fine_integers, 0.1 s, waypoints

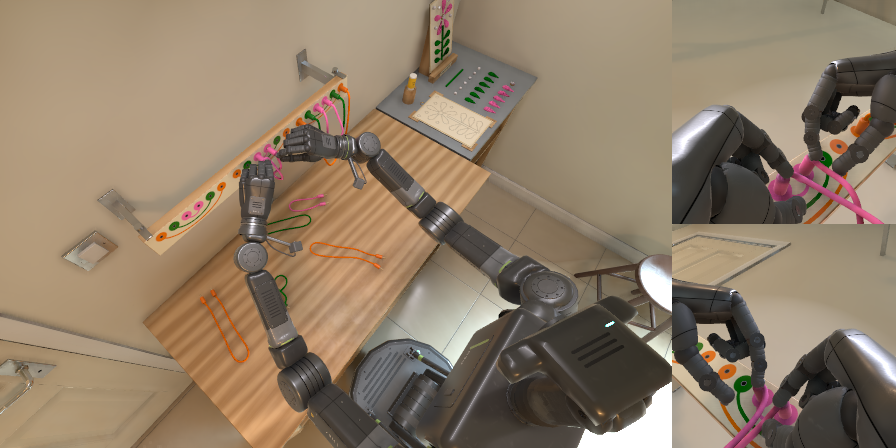R 675 -130 459, 70 66 -26, -2 39 92, 5, tips 15 30 124, 17 56 123, 7 44 74, -10 40 66, -21 39 60. L 677 -76 458, 70 -67 -27, 2 39 -92, 8, tips 15 -30 125, 16 -63 125, 6 -44 75, -10 -40 66, -22 -39 60. Base. Camera 211 189 1100, 32 -35 -88, -77 -64 -2
67540,-13013,45903,5282,20145,13518,475,1520,3035,12388,1683,5648,12315,664,4371,7445,-999,3995,6608,-2097,3947,5981,67736,-7581,45787,-5204,20260,-13508,842,1468,-2973,12458,1570,-6262,12549,632,-4369,7460,-992,-4029,6570,-2162,-3865,5988,0,0,0

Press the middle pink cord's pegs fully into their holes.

68884,-13182,45465,5428,20088,13357,1626,1562,3083,12388,1020,7977,12731,659,4383,7358,-1008,4009,6532,-2116,3953,5912,68731,-7313,45374,-5495,20294,-13403,1019,1466,-2986,12455,1364,-6594,12603,637,-4282,7366,-995,-4033,6560,-2113,-3861,5933,42,18,5
